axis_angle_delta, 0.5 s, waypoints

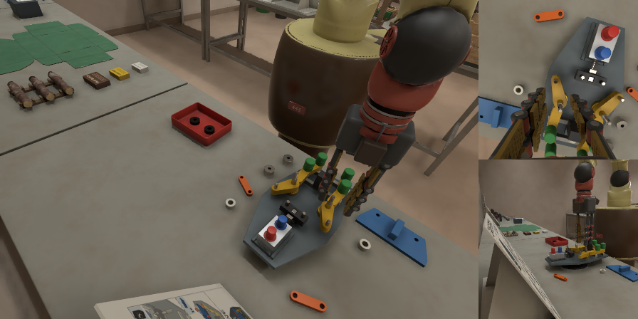R 522 248 134, 0 1 -100, 22 -97 0, 38. Base. Camera 888 255 504, -60 -39 -70, -61 79 8

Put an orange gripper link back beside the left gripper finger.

position: 5.6 1.8 -1.8; rotation: 0.00 0.01 -1.00 32.0; gripper: 2.9
base: 0.0 0.0 0.0
